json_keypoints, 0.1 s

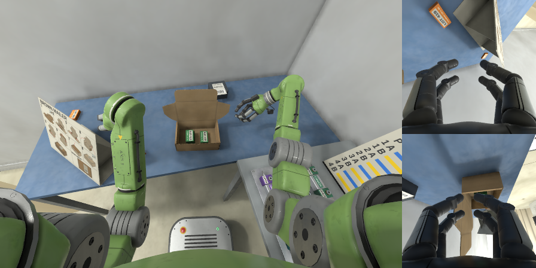R 616 -218 177, 11 63 -77, -99 17 0, 18, tips 18 -17 146, 18 17 147, -18 17 147, -18 -17 146. L 479 317 298, 41 55 -73, -35 83 43, 39, tips 18 28 147, 18 -28 147, -18 -28 147, -18 28 147. Base. Head -2 56. Camera 104 -3 770, 56 -2 -83, -3 -100 0
{"right": {"points": [602.7, -293.8, 269.5, 634.2, -221.2, 177.4, 597.1, -214.8, 177.5], "thumb": [18.3, -17.0, 146.5], "index": [18.4, 16.7, 146.6], "middle": [-18.4, 16.9, 146.6], "ring": [-18.4, -16.9, 146.4]}, "left": {"points": [429.5, 251.5, 385.1, 468.7, 342.0, 310.5, 489.4, 292.4, 285.0], "thumb": [18.3, 27.6, 146.6], "index": [18.4, -27.8, 146.8], "middle": [-18.4, -28.0, 146.8], "ring": [-18.4, 28.0, 146.8]}, "base": [0.0, 0.0, 0.000], "head": [-0.033, 0.978]}

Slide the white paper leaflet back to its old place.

{"right": {"points": [602.8, -293.7, 269.4, 634.4, -221.0, 177.4, 597.2, -214.6, 177.4], "thumb": [18.3, -17.1, 146.5], "index": [18.4, 17.1, 146.7], "middle": [-18.4, 17.2, 146.7], "ring": [-18.4, -17.2, 146.6]}, "left": {"points": [432.9, 257.0, 375.7, 457.4, 356.4, 306.4, 486.1, 312.5, 278.9], "thumb": [18.3, 27.3, 146.5], "index": [18.4, -28.0, 146.7], "middle": [-18.4, -28.1, 146.7], "ring": [-18.4, 28.1, 146.8]}, "base": [0.1, 0.1, 0.000]}
